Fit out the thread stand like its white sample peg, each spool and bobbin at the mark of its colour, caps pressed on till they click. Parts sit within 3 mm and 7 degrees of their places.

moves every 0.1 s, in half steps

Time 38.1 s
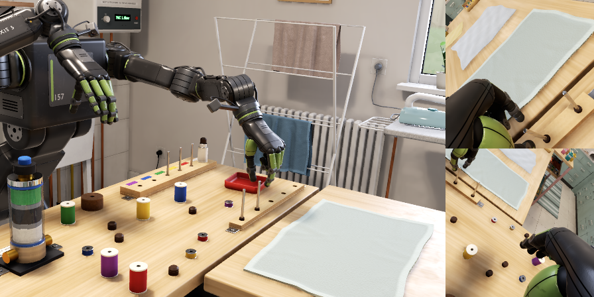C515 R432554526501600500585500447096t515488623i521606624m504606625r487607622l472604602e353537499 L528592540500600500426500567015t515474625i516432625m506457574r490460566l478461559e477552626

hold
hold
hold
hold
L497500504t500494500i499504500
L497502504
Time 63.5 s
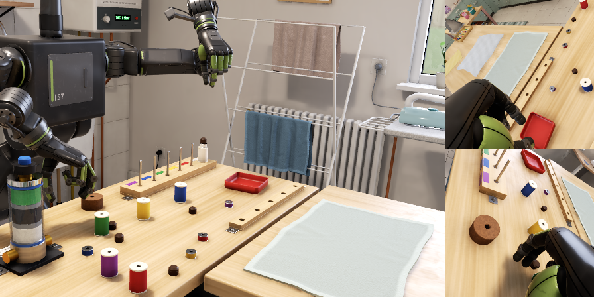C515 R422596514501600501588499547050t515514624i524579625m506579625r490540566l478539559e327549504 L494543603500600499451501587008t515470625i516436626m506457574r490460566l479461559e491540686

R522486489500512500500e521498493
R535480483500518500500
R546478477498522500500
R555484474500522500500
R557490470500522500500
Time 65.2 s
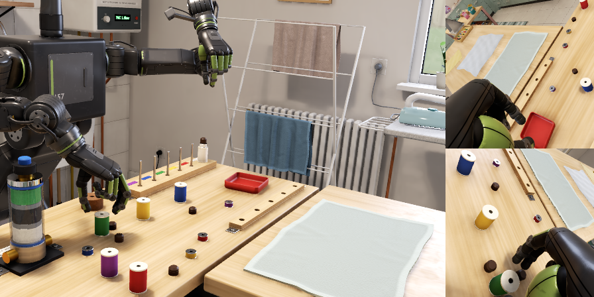C515 R443598503501600500599499514042t515518625i524575626m506575625r490540566l478539559e344555500 L494543603500600499451501587008t515470625i516436626m506457574r490460566l479461559e491539686

R498524502t500504500i500495500m500495500
R499518504t500504500i500495500m500495500
R499508504t500505500i500494500m500495500
R500502502t500505500i500494500m500495500
Rt500505500i500494500m500495500
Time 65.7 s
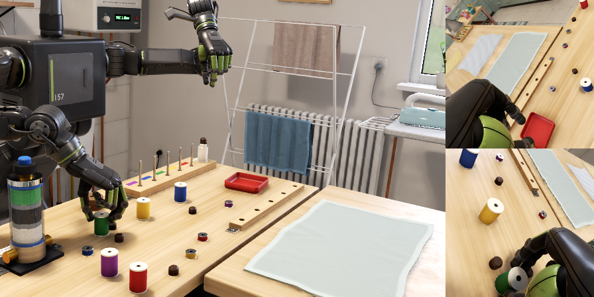C515 R443603503501600500599499514027t515525625i524566626m506567625r490540566l478539559e343556500 L494543603500600499451501587008t515470625i516436626m506457574r490460566l479461559e491539686

R498498502t500500499i500499500m500498500
Rt501507498i500497499m500498499r500500499
Rt501514496i499494498m500495498r500500497l501500498
Rt502519495i499492497m500493497
Rr500500497l501500497
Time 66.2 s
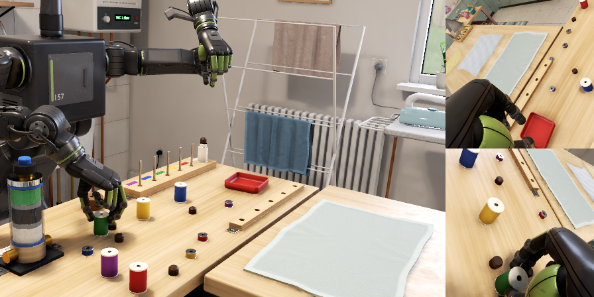C515 R443603503501600500599499514023t515527624i524565625m506566625r490540564l479539558e343556500 L494543603500600499451501587008t515470625i516436626m506457574r490460566l479461559e491539686

R500494502i499491498m499492497r500500497
R500480502l501500498
R501462504r500500497l500500498
R502444510
R503432519i498491497r500501497l500500498
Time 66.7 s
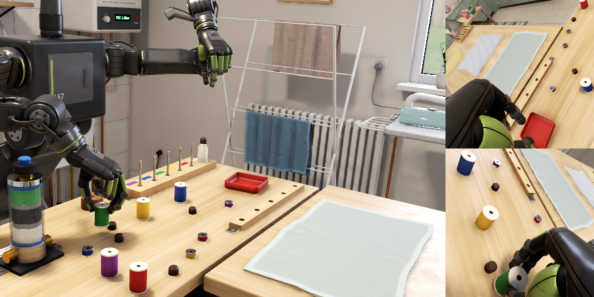C515 R443596504501600500599499514022t515527624i525564626m506565625r490540560l479539554e344554500 L494543603500600499451501587008t515470625i516436626m506457574r490460566l479461559e491539686

R509424534
R515422551r500501498l500501498e531476495
R520430568
R522442580
R523456588r499501499l500501499
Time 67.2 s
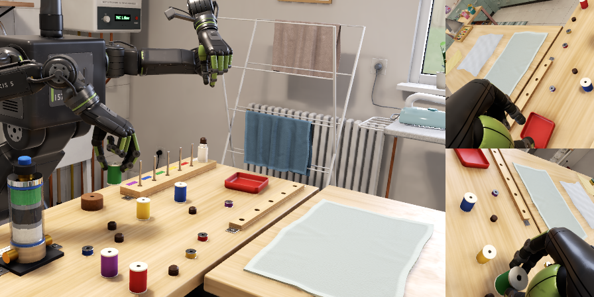C515 R447578518501600500599499514022t515527624i524564625m505565625r490541557l478540552e352550499 L494543603500600499451501587008t515470625i516436626m506457574r490460566l479461559e491539686

R525466591
R526476593502500500500
R526482595r500502499l500501499
R526488597
R526492597e575488515
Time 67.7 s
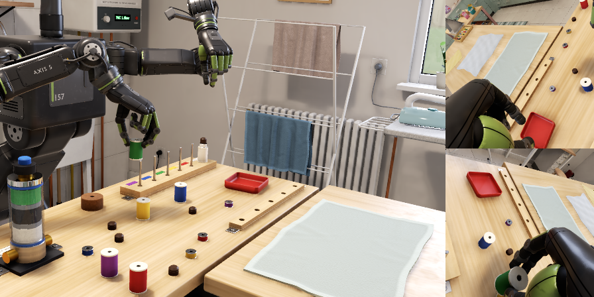C515 R455572543501600501599499514022t515527624i524564625m505565625r490543556l478542551e370548500 L494543603500600499451501587008t515470625i516436626m506457574r490460566l479461559e491539686

R524498597
R524500597
R526506597
R526508595
R522510592
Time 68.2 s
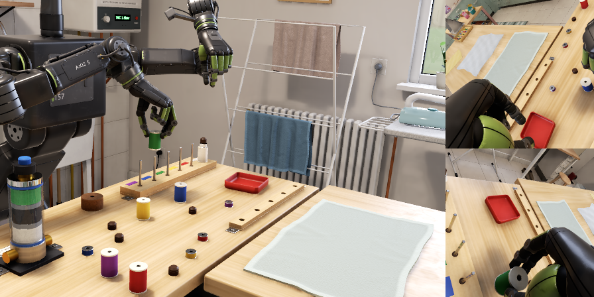C515 R462573569500600501599500514022t515527624i524564625m505565625r490543556l478542551e392547508 L494544603500600499451501587008t515470625i516436626m506457574r490460566l479461559e491539686

R521512588
R519514576
R515514561
R510512544
R505510531
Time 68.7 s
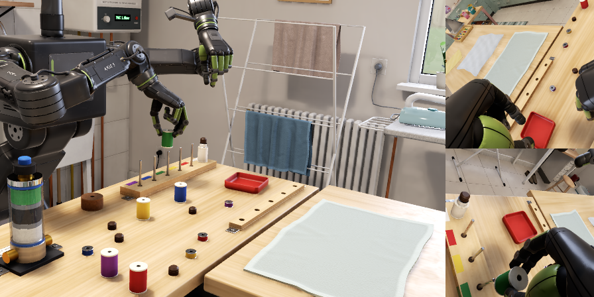C515 R468577588500600501599500514022t515527624i524564625m505565625r490543556l478542551e407548519 L494544603500600499451501587008t515470625i516436626m506457574r490460566l479461559e491539686

R502506514e509496507
Re502496502
R496496499
hold
hold
